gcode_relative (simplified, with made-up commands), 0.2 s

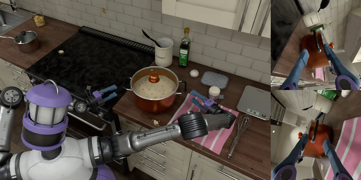R 273 -693 117, 92 39 -8, -4 -11 -99, 46. L 435 -287 117, 40 -91 -9, -5 -11 99, 46. Camera -495 -273 1056, 69 -10 -72, -22 -97 -7

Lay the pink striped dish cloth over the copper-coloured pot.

T1 G91 G1 X3.3 Y-12.9 Z3.2 A1.1 B-0.2 C-5.3 S46.0
T2 G91 G1 X10.0 Y9.6 Z6.4
